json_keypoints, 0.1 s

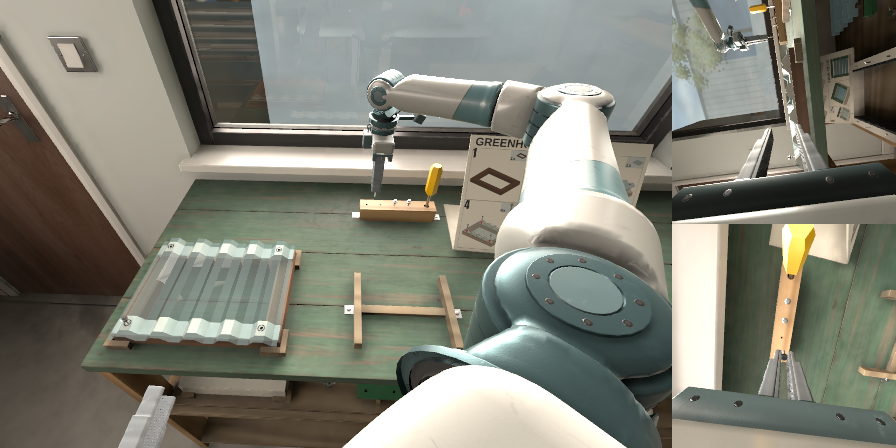R 520 -628 121, 0 0 -100, -68 74 0, 11. L 440 28 68, 67 -74 1, 0 0 -100, 40. Base. Head -45 44. Camera 110 -61 644, 51 -51 -70, -71 -71 0
{"right": {"points": [519.9, -628.3, 240.9, 530.8, -639.3, 120.9, 509.9, -616.4, 121.0]}, "left": {"points": [359.0, 116.9, 67.2, 440.0, 28.2, 37.7, 439.8, 28.4, 98.0]}, "base": [0.0, 0.0, 0.000], "head": [-0.786, 0.768]}

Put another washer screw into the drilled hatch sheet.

{"right": {"points": [548.2, -575.0, 252.3, 555.2, -582.0, 132.3, 541.6, -567.3, 132.3]}, "left": {"points": [359.2, 117.0, 67.0, 440.3, 28.3, 37.6, 440.0, 28.6, 97.9]}, "base": [-0.1, 0.0, 0.000]}
